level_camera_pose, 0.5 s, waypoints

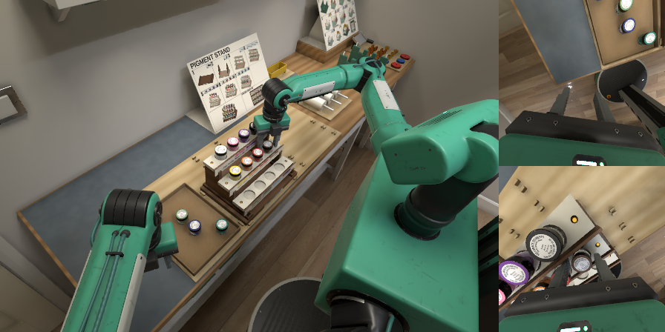R 119 691 733, 0 100 0, 94 0 34, 48. L -153 613 254, 0 100 0, 94 0 34, 48. Camera 832, 6 74 67, 100 -8 0
R530673433500600500594500534048 L462653314500600500594500534048

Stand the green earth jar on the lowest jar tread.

R529658432500600500594500534056
